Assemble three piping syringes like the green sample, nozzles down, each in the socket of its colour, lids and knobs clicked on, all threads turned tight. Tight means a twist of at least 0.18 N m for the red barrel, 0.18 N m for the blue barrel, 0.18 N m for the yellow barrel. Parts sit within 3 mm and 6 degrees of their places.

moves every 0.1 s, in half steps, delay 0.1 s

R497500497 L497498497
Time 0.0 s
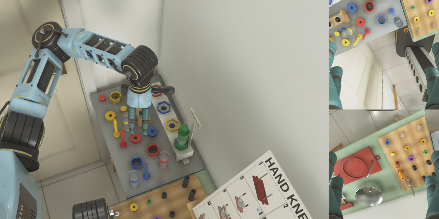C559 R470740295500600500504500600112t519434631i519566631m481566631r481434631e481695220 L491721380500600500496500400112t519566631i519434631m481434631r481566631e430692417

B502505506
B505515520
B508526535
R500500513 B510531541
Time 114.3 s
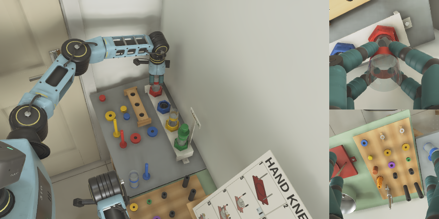C559 R473758317500600500492500600112t519434631i519566631m481566631r481434631e494713244 L505796463500600500513500599012t519513630i519485631m481487630r481512630e437723429

L497498497502646501500
L497498497502646501500e504496499
L497498497500646500500
L499498498500644500500
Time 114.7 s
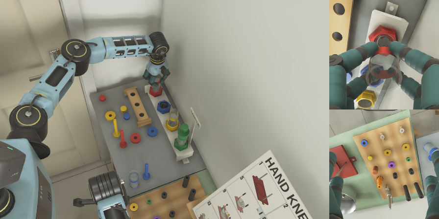C559 R473758317500600500492500600112t519434631i519566631m481566631r481434631e494713244 L505796462500600500585500553012t519513630i519485631m481487630r481512630e437723429

L499498498500636500500
L499498498502596501500
L497496497502550501500
hold
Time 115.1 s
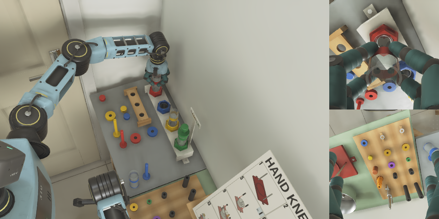C559 R473758317500600500492500600112t519434631i519566631m481566631r481434631e494713244 L505796462500600500597500477012t519513630i519485631m481487630r481512630e438723429

Lt499493498i501513495m501510496r501490496
Li501513495m501510496
Lt499493497i501513495m501511496r501489496
Li501513495m501511496
L498498499t499496499i500507498m500505498r500494498
Lt500500501i500501500m500500499r500500499
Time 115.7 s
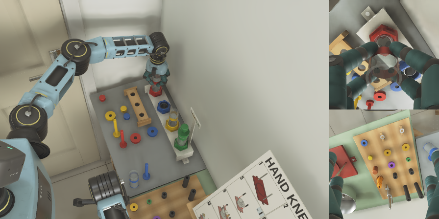C559 R473758317500600500492500600112t519434631i519566631m481566631r481434631e494713244 L505796462500600500595500470013t519514630i519485631m481487630r481513630e438723429

L499498498500498500500t500502500i500498500m500498500r500502500
Lt500504500i500496500m500496500r500504500
L497498497501472498500t500504499i500496499m500496500r500504500
L496496499501426498500
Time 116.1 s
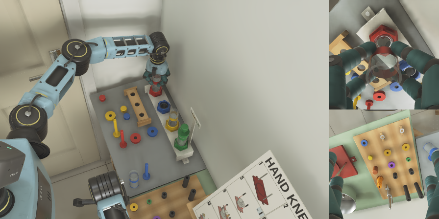C559 R473758317500600500492500600112t519434631i519566631m481566631r481434631e494713244 L505796463500600500596500470018t519516631i519482631m481485630r481515630e438723429

L496496499499384498500t500502500i500499500r500503500
L499498498498364499500r500501500
L499498498498358499500
L499498498500356500500
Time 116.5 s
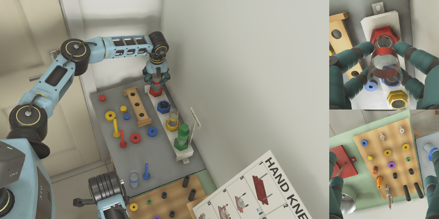C559 R473758317500600500492500600112t519434631i519566631m481566631r481434631e494713244 L505796463500600500596500527024t519520631i519480631m481482630r481519631e437723429

L499498498500354500500
L497498497500354500500e509492498
L497498497498356499500
L499496498498356499500
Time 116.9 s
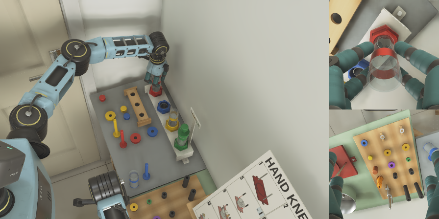C559 R473758317500600500492500600112t519434631i519566631m481566631r481434631e494713244 L505796463500600500541500591024t519520631i519480631m481481630r481519631e438723429

L499496498498356499500
L499498498500354500500m500499500r500501500
L497498497500354500500t499501500i500499500
L497498497500354500500m500498500
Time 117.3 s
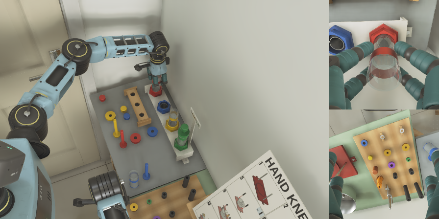C559 R473758317500600500492500600112t519434631i519566631m481566631r481434631e494713244 L505796463500600500456500590024t519520631i519480631m481481630r481519631e438722429

L497496497500356500500r500501500
L499496498501356498500
L499498498501382498500
L497498497501428498500
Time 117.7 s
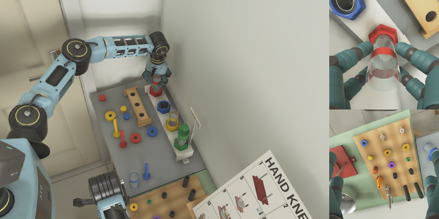C559 R473758317500600500492500600112t519434631i519566631m481566631r481434631e494713244 L505796463500600500403500523025t518521631i519479631m481480630r481520631e438722429

L497498497
hold
hold
hold
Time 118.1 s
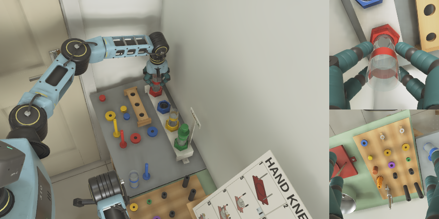C559 R473758317500600500492500600112t519434631i519566631m481566631r481434631e494713244 L505796462500600501400500491025t518521631i519479631m481479630r481520631e437722429

Lt500496500i500505500m500503500r500496500
L499498498498502499500
Lt500496500i500505500m500503501
L499498498500510500500t500495500i500505500m500503501r500496501
L497498497500550500500i500505500m500504500r500496500
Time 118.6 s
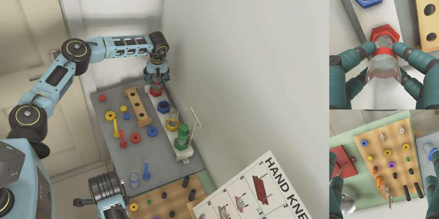C559 R473758317500600500492500600112t519434631i519566631m481566631r481434631e494713244 L505796463500600500400500492018t518517631i519483631m481482631r481517631e438722429

L497498497500596500500t500501500i500500499m500502500r500501500
L497498497500628500500t500496498i500508497m500507497r500493497
L498498499502642501500t500491496i500516493m500514494r500486494
L498498499502644501500t500487495i500521491m500518492r500480491
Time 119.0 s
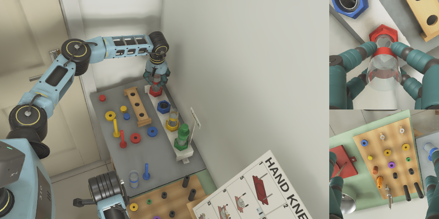C559 R473758317500600500492500600112t519434631i519566631m481566631r481434631e494713244 L505796462500600499407501537015t519516631i519484631m481484631r481517631e438723429

L499498498502646501500i500519492
L499496498502646501500r500482492
L497496497502646501500e506496500
L497498497500644500500
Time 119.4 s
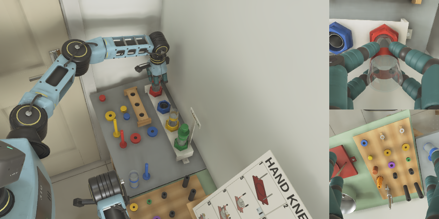C559 R473758317500600500492500600112t519434631i519566631m481566631r481434631e494713244 L505796463500600500470500595010t519513630i519487630m481486630r481514630e438723429

L497498497500644500500
L499498498500644500500
L499498498502646499500
L499498498502646499500
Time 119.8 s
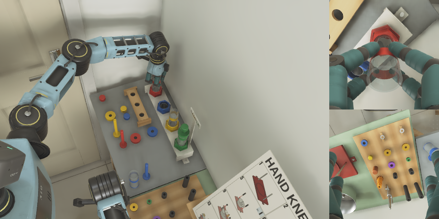C559 R473758317500600500492500600112t519434631i519566631m481566631r481434631e494713244 L505796463500600499554501584010t519513630i519487630m481486630r481514630e438723429

L497498497502646501500
L497498497500644500500
L499498498500636500500
L498496499500596500500
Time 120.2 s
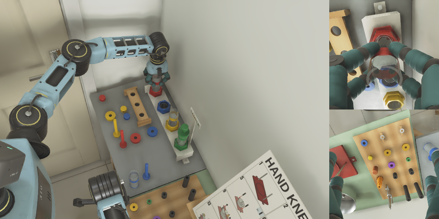C559 R473758317500600500492500600112t519434631i519566631m481566631r481434631e494713244 L505796462500600500599500512010t519513630i519487630m481486630r481514630e438723429

hold
hold
L497498497501504498500t499494498i500512495m500511496r500488496
hold
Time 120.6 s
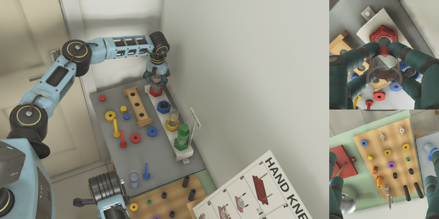C559 R473758317500600500492500600112t519434631i519566631m481566631r481434631e494713244 L505796463500600499595500470010t519513630i519487630m481486630r481514630e438723429

hold
Lr500488495
hold
Lt499497498i500507497m500507497r500492497
L499496498500498500500t499503500i500499499m500499500r500500499
Lt500506501i500493501m500494501r500505501
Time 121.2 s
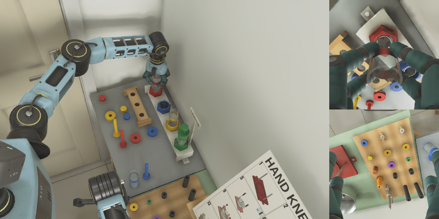C559 R473758317500600500492500600112t519434631i519566631m481566631r481434631e494713244 L505796463500600500595500470012t519514630i519486631m481485630r481515631e438723429

L499496498500490500500t500506501i500493501m500494501r500506501
L499498498500450500500t500505501i500493501m500494501r500506501
L497498497500404500500t500502500i500497500m500497500r500503500
L497498497500370500500m500499500r500501500e506494500
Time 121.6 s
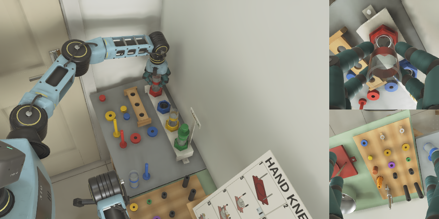C559 R473758317500600500492500600112t519434631i519566631m481566631r481434631e494713244 L505796463500600499599500486026t519521631i519479631m481479631r481521631e438723429

L497498497500358500500
L499498498500356500500
L499498498500356500500
L499496498500356500500
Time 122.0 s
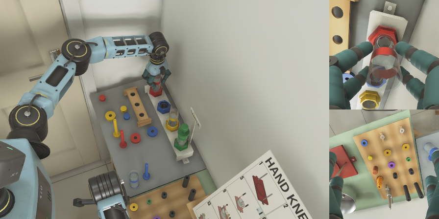C559 R473758317500600500492500600112t519434631i519566631m481566631r481434631e494713244 L505796463500600500576500565026t519521631i519479631m481479631r481521631e438722429

L497496497500354500500
L497498497498354499500
L497498497498354499500
L499498498498356499500
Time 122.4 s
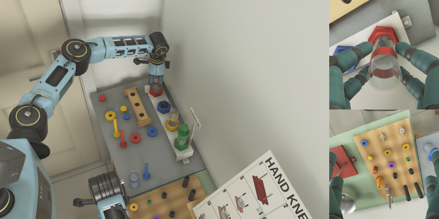C559 R473758317500600500492500600112t519434631i519566631m481566631r481434631e494713244 L505796463500600500498500600026t519521631i519479631m481479631r481521631e438723429

L499498498500356500500
L499498498500356500500
L497498497500354500500e504496499
L497498497498354499500
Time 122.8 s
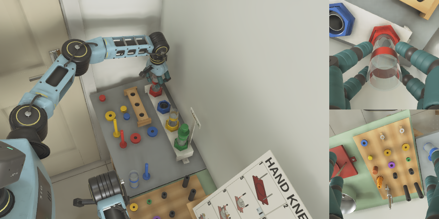C559 R473758317500600500492500600112t519434631i519566631m481566631r481434631e494713244 L505796463500600500422500562026t519521631i519479631m481479631r481521631e438723429

L496496499498364499500
L498496499500404500500
hold
hold
